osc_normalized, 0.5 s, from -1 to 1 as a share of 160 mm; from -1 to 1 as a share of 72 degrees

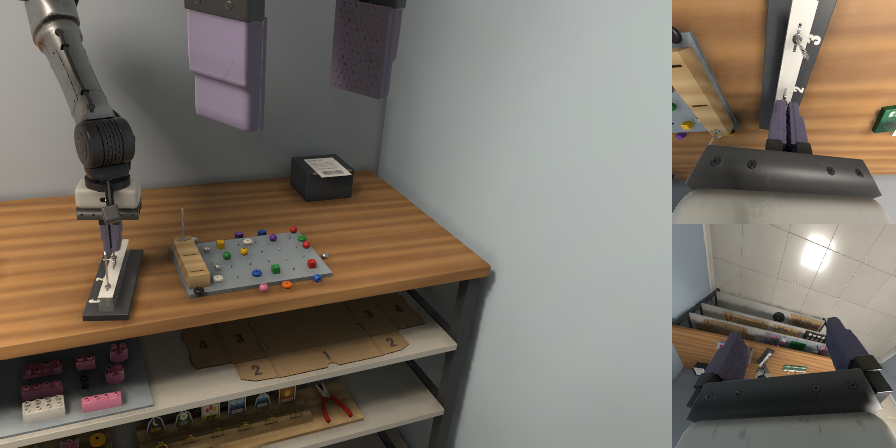R 632 -125 528, 0 0 -100, 0 -100 0, 94. L -9 158 88, 0 0 -100, -67 -74 0, 2. Base. Camera 855 -385 610, -54 73 -43, 78 62 8

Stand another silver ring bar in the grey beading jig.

[0.000, 0.000, 0.000, 0.000, 0.000, 0.000, -1.00, 0.000, -0.001, -0.084, 0.000, 0.000, 0.000, 1.00, 0.000, 0.000, 0.000]
